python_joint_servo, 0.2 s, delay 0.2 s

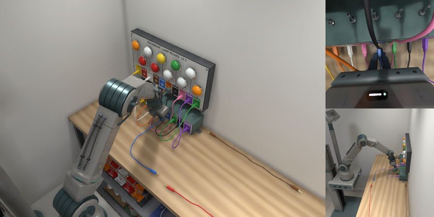R joints -2 33 20 101 -32 33 42, 628 152 41, 34 0 -94, 1 -100 0, 12. Torso joints 454. Base. Camera -46 -487 960, 54 50 -68, 69 -72 1
arm.servo_j([-0.033, 0.574, 0.355, 1.759, -0.559, 0.568, 0.731])
arm.gripper.move(0.012)
torso.move(0.454)
base.move(0.000, 0.000, 0.000)

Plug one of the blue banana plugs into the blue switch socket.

arm.servo_j([-0.014, 0.603, 0.381, 1.717, -0.578, 0.591, 0.732])
arm.gripper.move(0.000)
